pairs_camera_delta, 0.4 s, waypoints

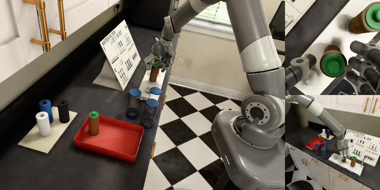R 75 -165 1210, -25 61 76, 89 -17 43, 56, tips 0 -41 176, 30 38 178, 0 39 178, -30 38 178. Camera 1640, 14 -79 -60

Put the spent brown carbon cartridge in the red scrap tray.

position x=+0 y=+1 z=+0 rotation rx=+0.1 ry=+0.0 rz=+0.1 grip=-12 thumb thumb_x=+0 thumb_y=+6 thumb_z=+0 index index_x=+0 index_y=-5 index_z=+0 middle middle_x=+0 middle_y=-6 middle_z=+0 ring ring_x=+0 ring_y=-5 ring_z=+0
